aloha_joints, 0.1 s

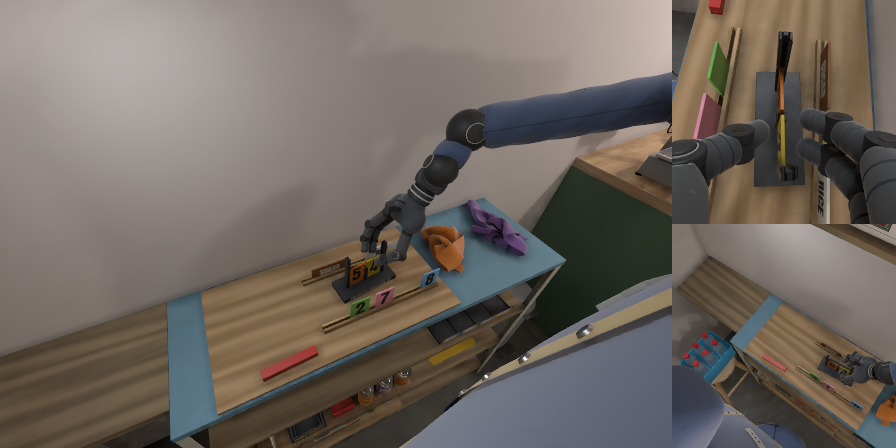R joints 72 56 -93 125 -50 -6 148, 577 -106 116, 3 54 -84, 100 3 5, 26, tips 0 -25 176, 15 23 178, -15 23 178. Torso joints 850. Camera 133 195 701, 68 -29 -68, -40 -91 -1
[1.251, 0.981, -1.622, 2.176, -0.869, -0.096, 2.575, 0.17, 0.000, -0.025, 0.176, 0.015, 0.023, 0.178, -0.015, 0.023, 0.178, 0.850]

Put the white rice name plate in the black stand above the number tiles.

[1.321, 1.000, -1.591, 2.207, -0.925, -0.036, 2.635, 0.17, 0.000, -0.025, 0.176, 0.015, 0.024, 0.178, -0.015, 0.024, 0.178, 0.851]
